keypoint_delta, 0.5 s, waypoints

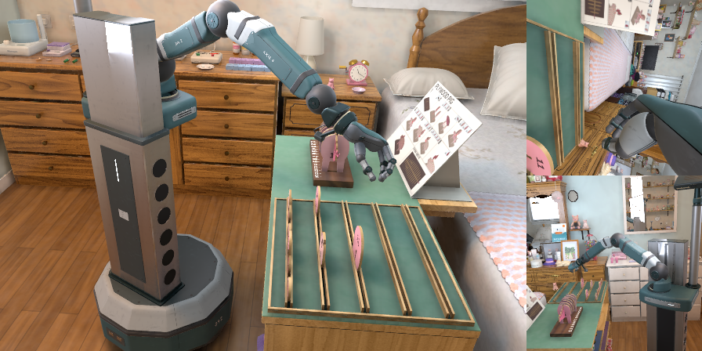R 293 493 900, 12 63 -76, 99 0 16, 9, tips 15 35 124, 21 59 126, 4 58 125. Base. Camera 706, 2 49 87, 100 -3 0

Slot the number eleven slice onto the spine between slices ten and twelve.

R501500500505500500496500499t500500500i500500500m500500500 B592492400
